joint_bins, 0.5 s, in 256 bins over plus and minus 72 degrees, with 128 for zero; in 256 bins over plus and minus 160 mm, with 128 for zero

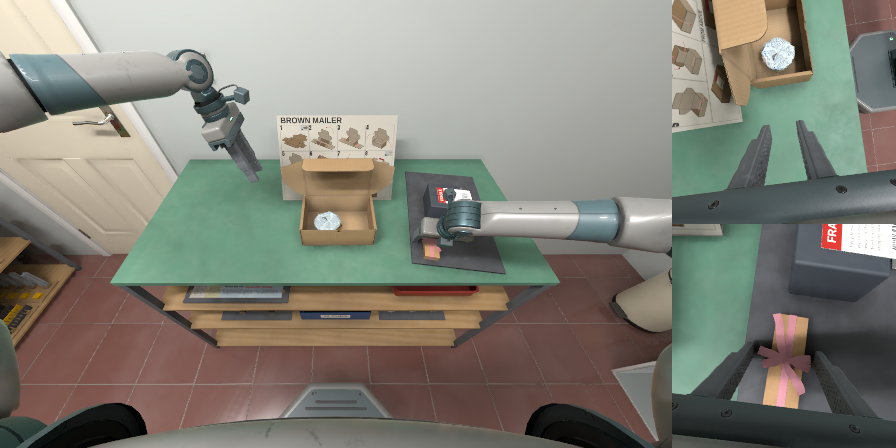R joints 78 53 -108 117 43 -66 89, 598 -307 24, 42 -7 -91, -18 -98 0, 86. L joints 104 41 -109 87 113 -72 -49, 675 226 241, 0 -26 -97, -100 0 0, 36. Torso joints 765. Base. Head 0 50. Camera 133 0 666, 64 0 -77, 0 -100 0

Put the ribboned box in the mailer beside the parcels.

128 128 128 128 128 128 128 155 128 128 128 128 128 128 128 72 128 128 128 128 128 128
